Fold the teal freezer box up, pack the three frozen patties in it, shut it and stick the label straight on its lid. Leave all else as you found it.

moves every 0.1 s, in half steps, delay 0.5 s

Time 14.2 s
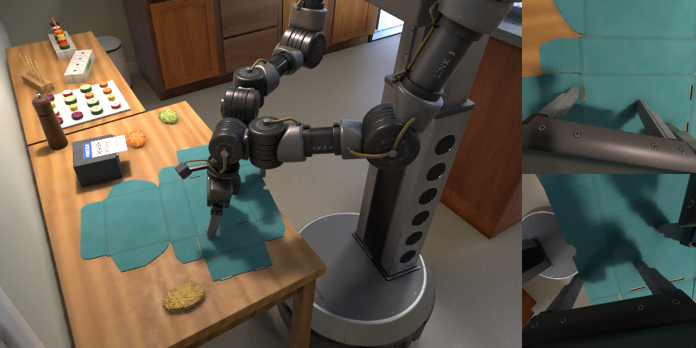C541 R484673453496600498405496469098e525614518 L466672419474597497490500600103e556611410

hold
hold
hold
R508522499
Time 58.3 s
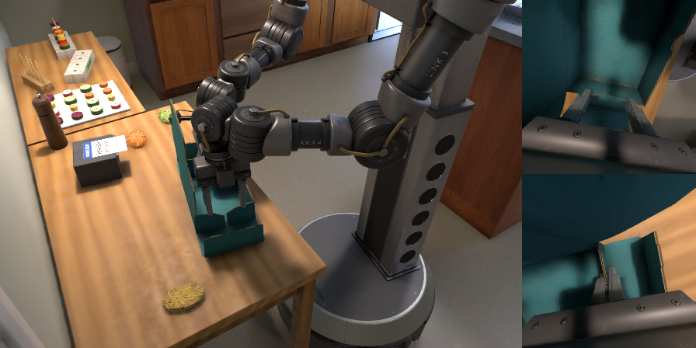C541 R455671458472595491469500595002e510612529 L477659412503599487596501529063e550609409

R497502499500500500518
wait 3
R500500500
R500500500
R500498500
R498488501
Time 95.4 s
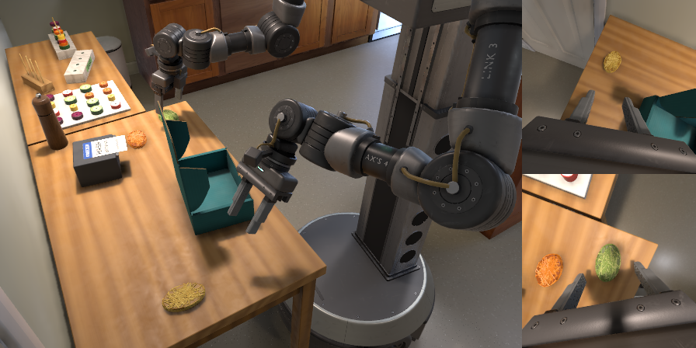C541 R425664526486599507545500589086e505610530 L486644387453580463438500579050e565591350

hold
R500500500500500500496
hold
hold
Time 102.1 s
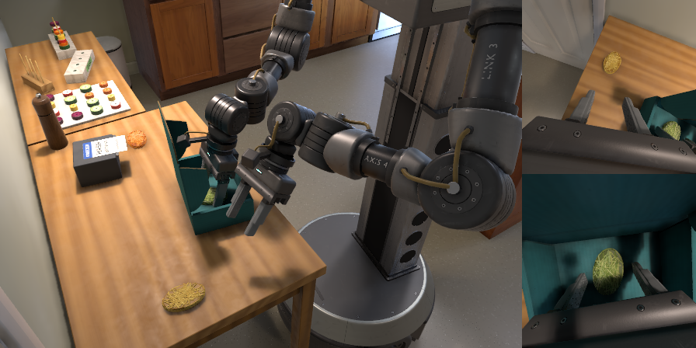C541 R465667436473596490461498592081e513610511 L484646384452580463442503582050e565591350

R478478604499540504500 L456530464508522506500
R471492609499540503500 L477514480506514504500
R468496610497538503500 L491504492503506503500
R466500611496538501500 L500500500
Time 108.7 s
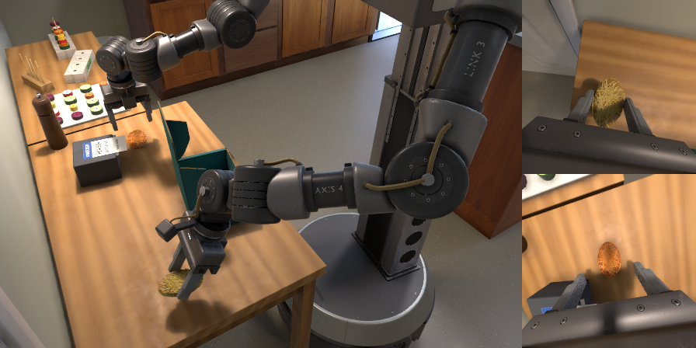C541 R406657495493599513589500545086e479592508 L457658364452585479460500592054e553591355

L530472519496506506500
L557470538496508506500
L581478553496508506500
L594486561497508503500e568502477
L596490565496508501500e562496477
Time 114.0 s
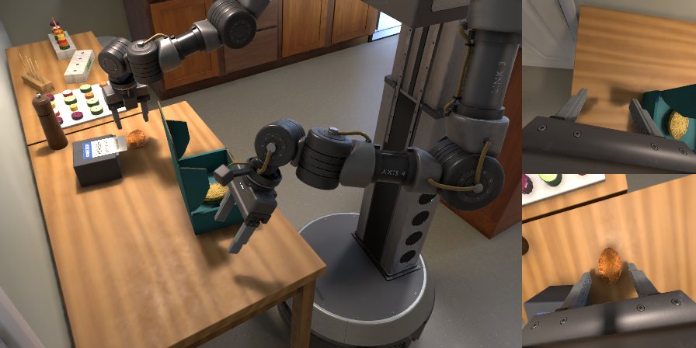C541 R405658498491598517587500549065e479593509 L478647382452586482465500594076e580611383

hold
R500500500500500500496
R500498500
R500498500500500500496
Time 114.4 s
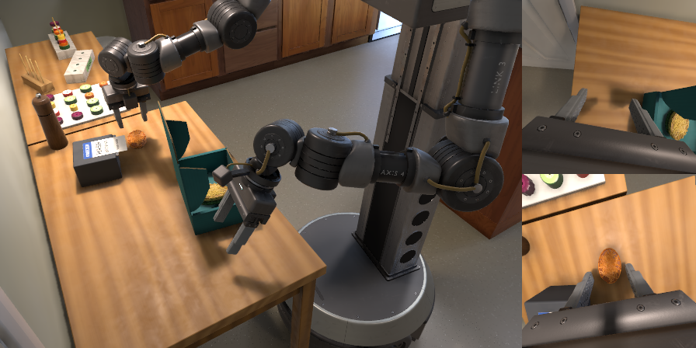C541 R405658498490598517587500549057e479593509 L479647382452586482465500594076e580611382

hold
R500500500500500500496
hold
R500500500500500500496
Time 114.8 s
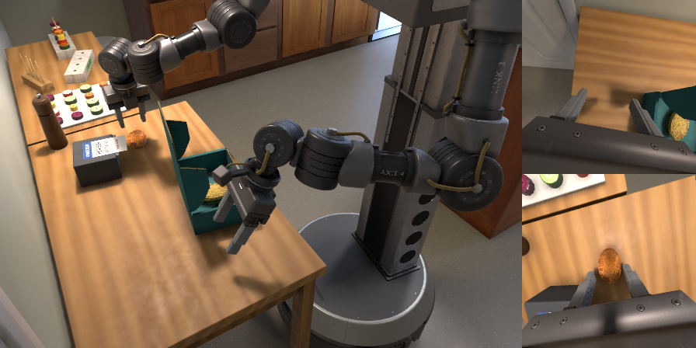C541 R405658498490598517587500549049e479593509 L479647382452586482465500594076e580611382

R515498499501490502500
R534494495499476504496
R564490491500464506500
R588484485500460506496
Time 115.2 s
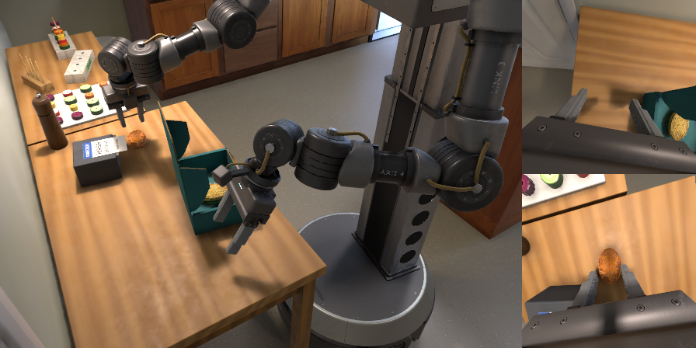C541 R405658498490598518587500549041e479593509 L479647382452586482465500594076e580611382

R606484483502460506500
R609484480502460506496
R609486480502460506500
R610486482501460504496
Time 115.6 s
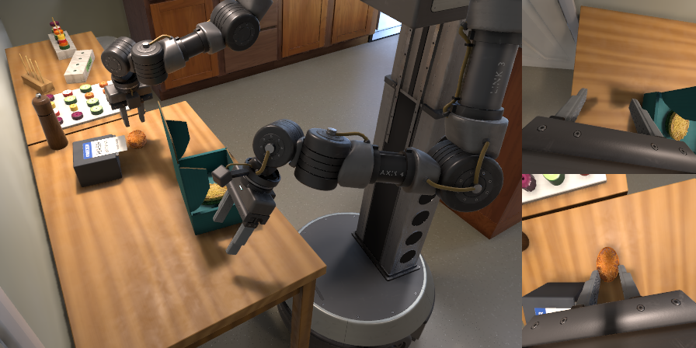C541 R409657497487598516582502557033e485599515 L478647382452586482465500594076e580611382

R609484480501462504500
R609484478501462504496
R602486464501462504500
R592488446501460504496
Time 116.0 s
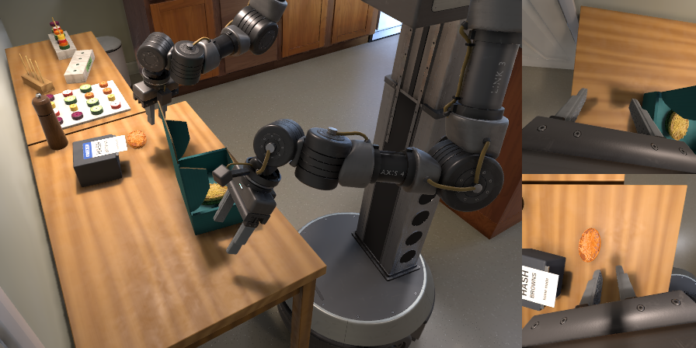C541 R429654494478597513564505577025e495606534 L479647382452586482465500594076e580611382

R573492423501460504500
R555494406501460504497
R541498395501462504500
R536498393503462503497
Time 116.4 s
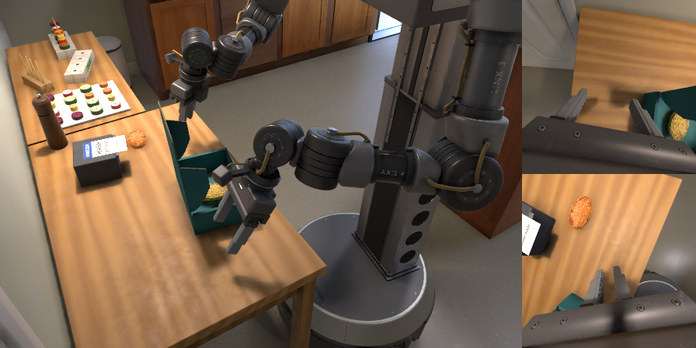C541 R449651490472596507542505591017e496605550 L479647382452586482465500594076e580611382

R534500396503462503500
R534498396501460504497
R530504395501460502500
R519510394501460502500
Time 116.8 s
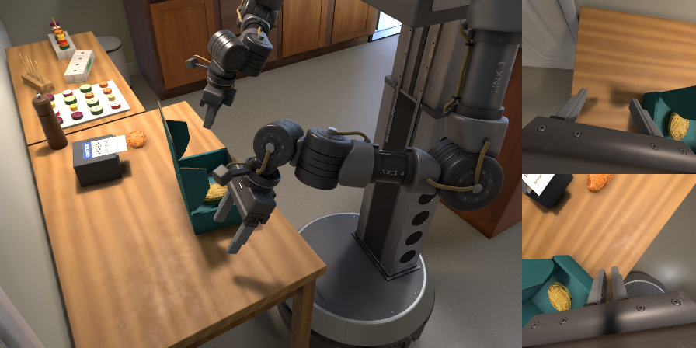C541 R463649475468595500516505599010e493604544 L479647382452586482465500594076e580611382

R494528407503462503500
R466550425501460504500
R457560453501462502500
R465560478501462502500
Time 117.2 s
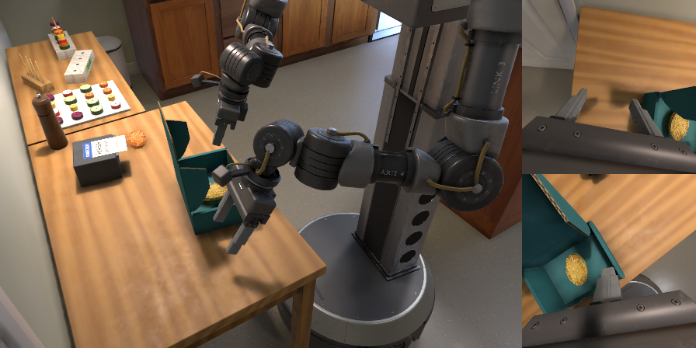C541 R470650455466594494490503599000e496607529 L479647382452586482465500594076e580611382

R480544492501472502500
R492532501501486502540
R496518501500496500540
R499508503500500500540
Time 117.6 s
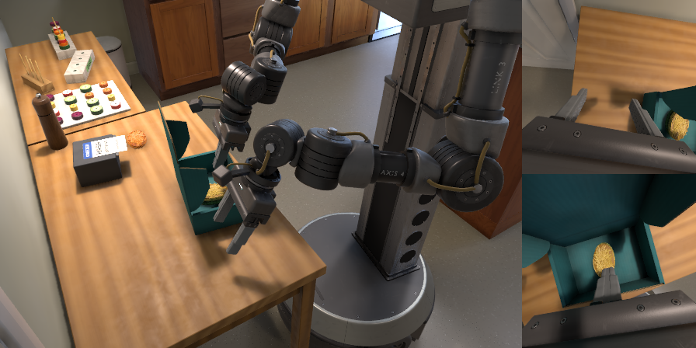C541 R468656437468594486464501593000e511610515 L479647382452586482465500594076e580611382

R501500502498500501540
R501498502499500503540
R499500503500500500540
R498500501500500500539
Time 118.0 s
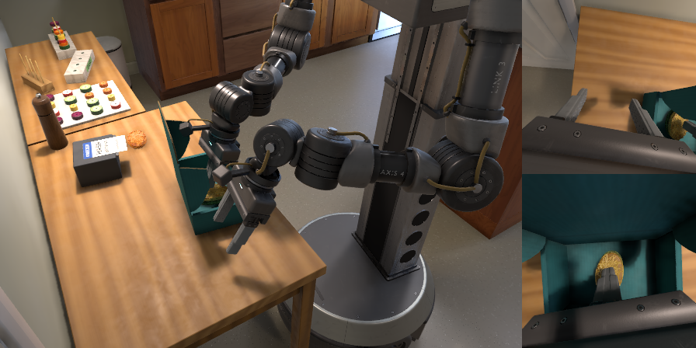C541 R464664435470594482450500586000e516611513 L479647382452586482465500594076e580611382

hold
hold
hold
hold
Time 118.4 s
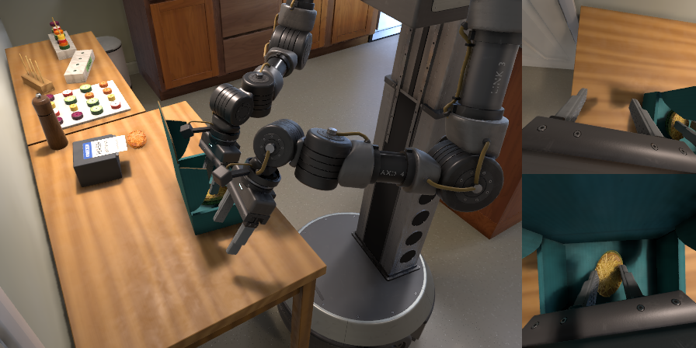C541 R464665436469593482449500586052e516611514 L479647382452586482465500594076e580611382

hold
R509482503502516499500
R520462508502530499500
R529438524500540500500
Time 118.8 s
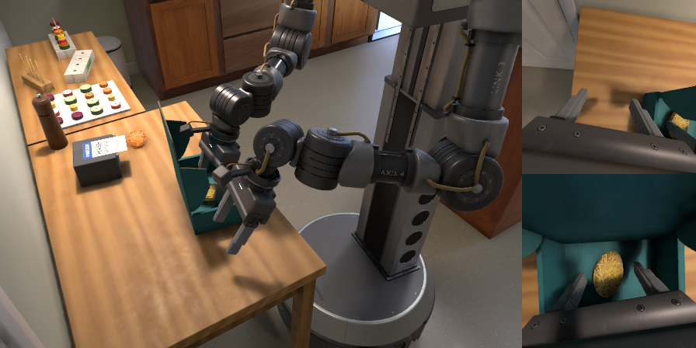C541 R464665436470593482449500586084e516612514 L479647382452586482465500594076e580611382

R532432544500540500500
R520438571500540500500
R503458590502540499500
R486478602501542497500
R476490603501542497500
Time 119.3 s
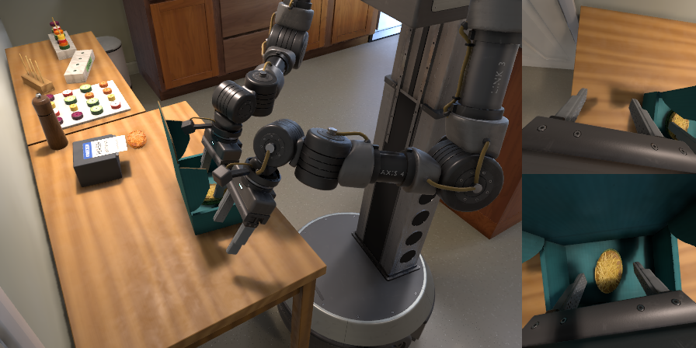C541 R467660437468594486460500592084e509610516 L479647382452586482465500594076e580611382

R470498605499540498500
R467500604499540498500e473482570
R467502602497540499500
R460502600497542499503
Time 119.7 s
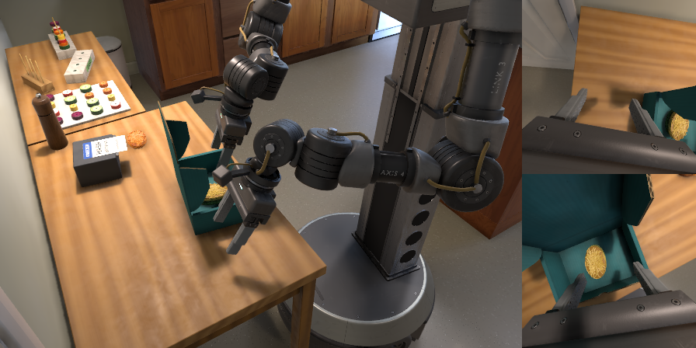C541 R469649450464593495486500599084e491604527 L479647382452586482465500594076e580611382

R448504591499540496500
R433504577499540496500
R416506558497540497500
R405508538497540499500
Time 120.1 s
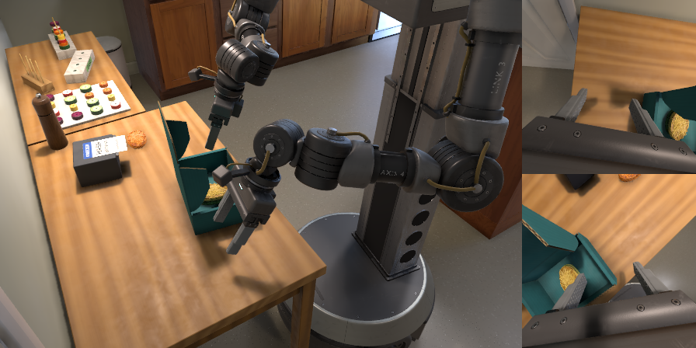C541 R464649470466594504514501599084e486601541 L479647382452586482465500594076e580611382

R396512524497540497500
R393510515497540497500
R393510513496540495500
R392510511496540495500
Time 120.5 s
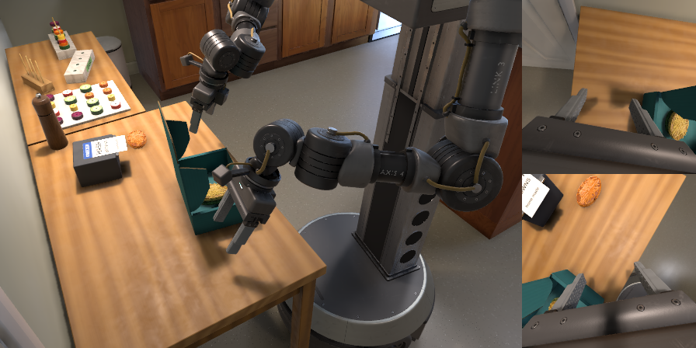C541 R453650487470595511540502591087e489601548 L479647382452586482465500594076e580611382

R394512512496540495500
R398510509496540495500
R414508508498540494500
R437506502498536494500
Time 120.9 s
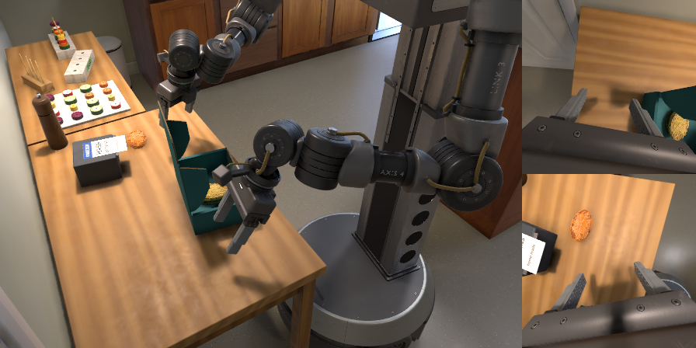C541 R433652492476596516564503577087e490603534 L479647382452586482465500594076e580611382

R464502499499524496500
hold
hold
hold
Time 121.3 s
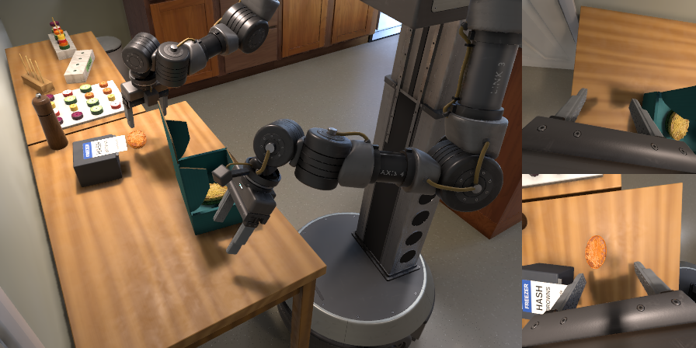C541 R413654495486597519583501556087e482597513 L479647382452586482465500594076e580611382

R500500500
R500502500
R499512503493496498500
R497524505488490496500
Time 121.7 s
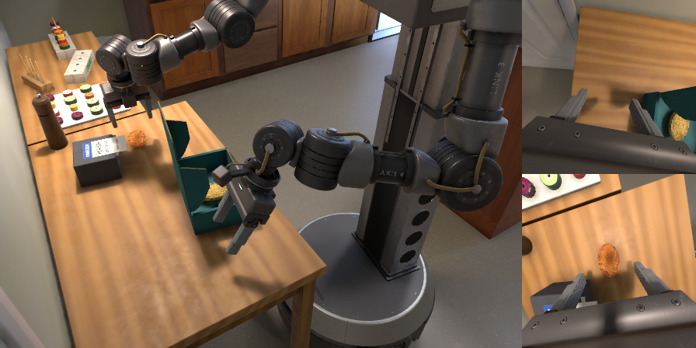C541 R406655495491598520590499544087e478592508 L478647382452586482465500594076e580611382

R495542510485488492500
R496554512484488491500
R495560510487488492500
R496560508487490494500
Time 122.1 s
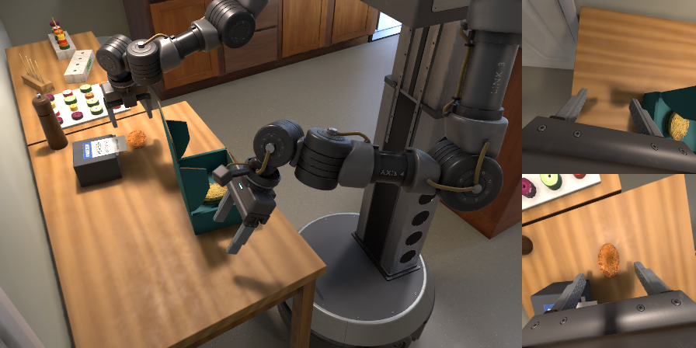C541 R406655495491598519589500545087e478592508 L479647382452586482465500594076e580611382

R497550503
R499536503496498499500
R499520503
hold
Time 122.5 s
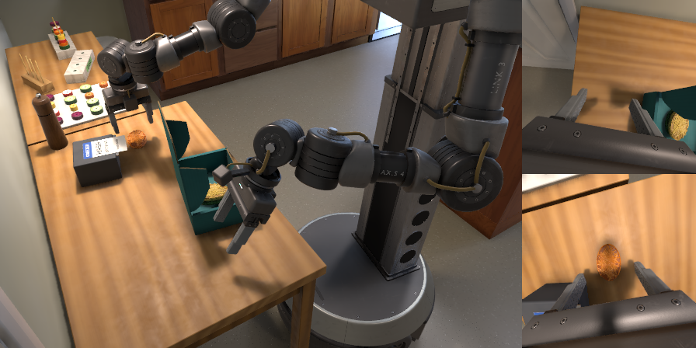C541 R405663497495599509586499551087e478592507 L479647382452586482465500594076e580611382

hold
R500500500500500500496
hold
hold
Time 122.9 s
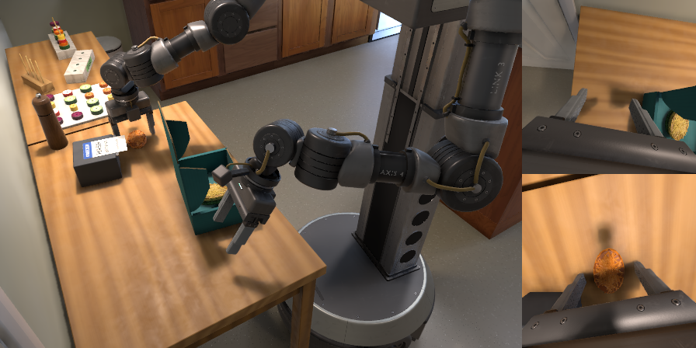C541 R405673498497600504584500555087e476589507 L479647382452586482465500594076e580611382

R500498500500500500496
hold
R500500500500500500496
hold
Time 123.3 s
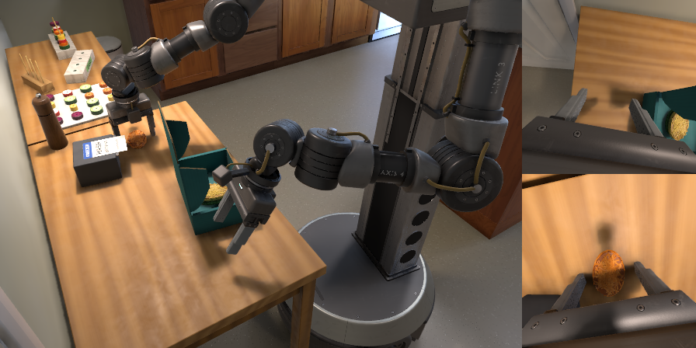C541 R405673498497600504584500555083e475589507 L479647382452586482465500594076e580611382

R500500500500500500496
hold
R500500500500500500496
hold
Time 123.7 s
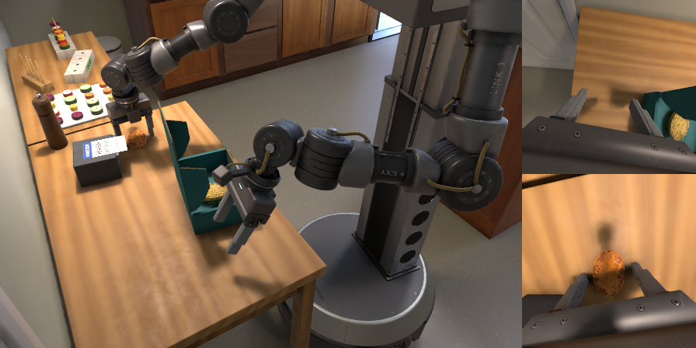C541 R405673498497600504584500555075e475589507 L479647382452586482465500594076e580611382

R500500500500500500496
hold
R500500500500500500496
hold
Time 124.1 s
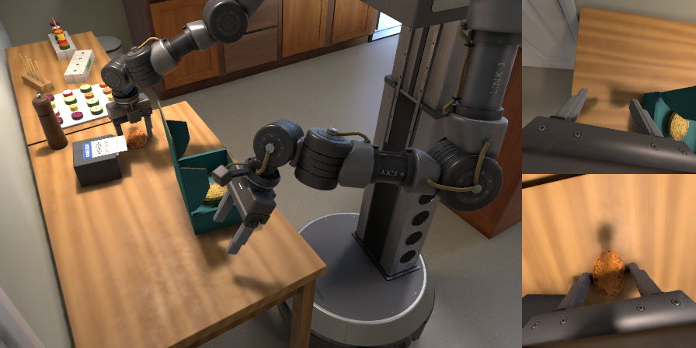C541 R405673498497600504584500555067e475589507 L479647382452586482465500594076e580611382

R500500500500500500496
hold
R500500500500500500496
hold
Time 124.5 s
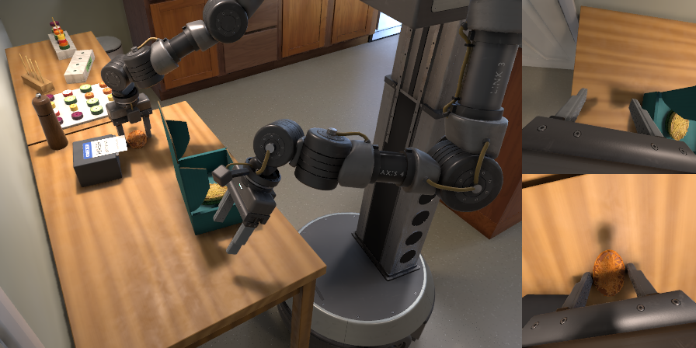C541 R405673498497600504584500555059e475589507 L479647382452586482465500594076e580611382

hold
R500496500501500502500
R501484502505500503500
R501470502508500506500
R500448500511500507500
R502436499513500506500
R500436500513500508500
